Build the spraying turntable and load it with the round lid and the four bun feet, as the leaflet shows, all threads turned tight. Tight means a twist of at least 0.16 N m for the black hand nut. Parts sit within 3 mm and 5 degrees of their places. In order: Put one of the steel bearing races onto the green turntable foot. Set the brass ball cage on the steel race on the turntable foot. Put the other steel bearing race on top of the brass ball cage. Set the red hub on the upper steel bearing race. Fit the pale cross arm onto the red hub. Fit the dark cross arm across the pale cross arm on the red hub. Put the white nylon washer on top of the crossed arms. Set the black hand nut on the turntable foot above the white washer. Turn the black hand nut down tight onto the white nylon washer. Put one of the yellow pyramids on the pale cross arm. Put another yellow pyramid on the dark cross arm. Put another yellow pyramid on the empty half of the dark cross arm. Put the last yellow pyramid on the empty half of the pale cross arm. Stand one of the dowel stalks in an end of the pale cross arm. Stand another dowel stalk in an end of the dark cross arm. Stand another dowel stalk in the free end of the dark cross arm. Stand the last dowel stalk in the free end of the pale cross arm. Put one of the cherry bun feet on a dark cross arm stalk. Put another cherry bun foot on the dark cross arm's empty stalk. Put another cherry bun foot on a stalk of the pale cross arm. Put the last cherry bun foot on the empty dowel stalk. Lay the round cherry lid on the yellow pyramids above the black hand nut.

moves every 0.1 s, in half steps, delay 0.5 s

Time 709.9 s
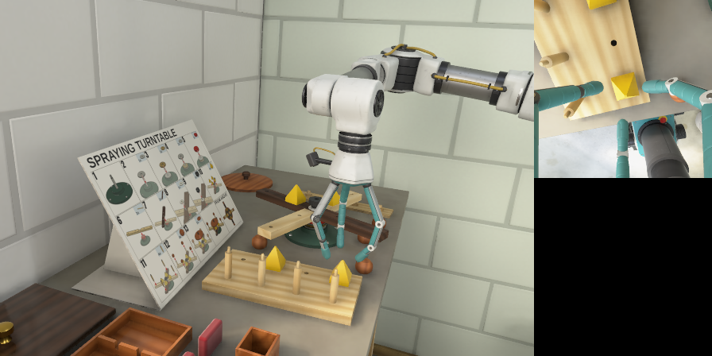C517 R543596441500600500589500545055t500466699i529517699m471517699e582512520

R501524496
hold
hold
Rt500502500i498499500m502499500
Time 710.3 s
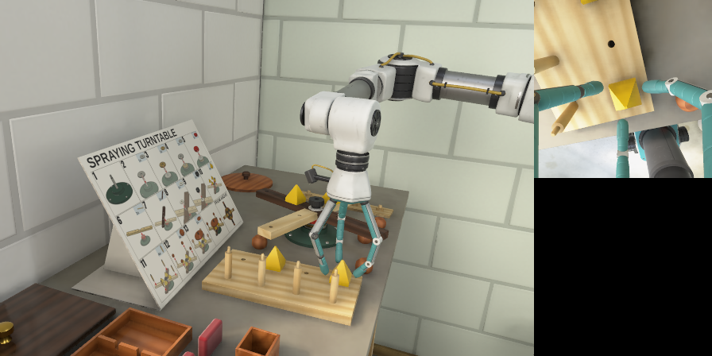C517 R543605441500600500590500544055t500466699i529517699m471517699e581517520

Rt500507500i493496500m507496500
Rt500511500i490494500m510494500
R502498499t500501500i498499500m502499500
Rt500504499i493496498m507496498
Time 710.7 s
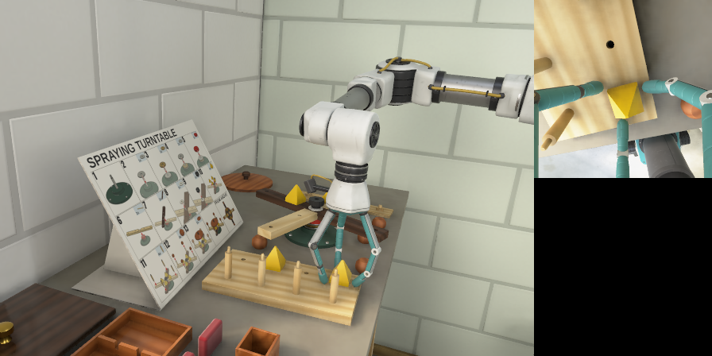C517 R543608441500600500590500544055t500466699i529517699m471517699e581518519

Rt500507498i490494497m510494497
hold
Rt500509498
hold
